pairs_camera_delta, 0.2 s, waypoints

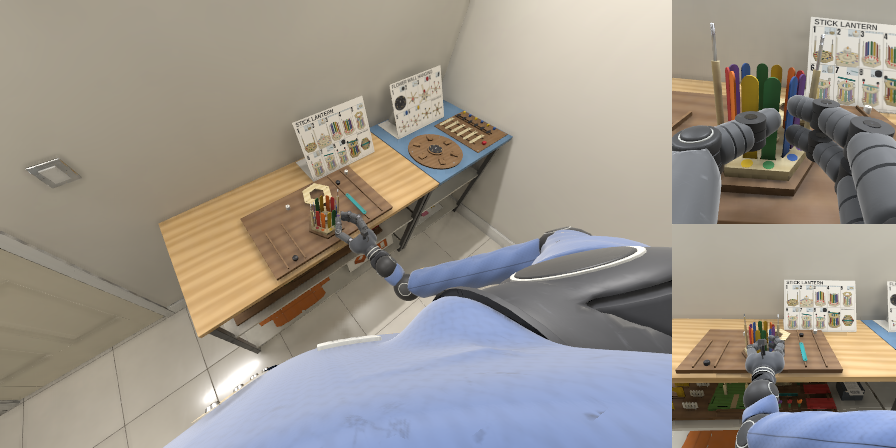R 25 -19 960, -59 -65 49, 81 -50 31, 4, tips 0 -14 176, 15 12 178, -15 12 178. Base. Head -20 55. Camera 897, 0 -57 -82

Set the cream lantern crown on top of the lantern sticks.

position x=+20 y=-13 z=+1 rotation rx=+1.7 ry=+1.2 rz=-6.4 grip=+35 thumb thumb_x=+0 thumb_y=-21 thumb_z=+0 index index_x=+0 index_y=+21 index_z=+0 middle middle_x=+0 middle_y=+21 middle_z=+0 | base forward=+0 left=+0 turn_left=+0.0 | head pan=+0.1 tilt=+0.0
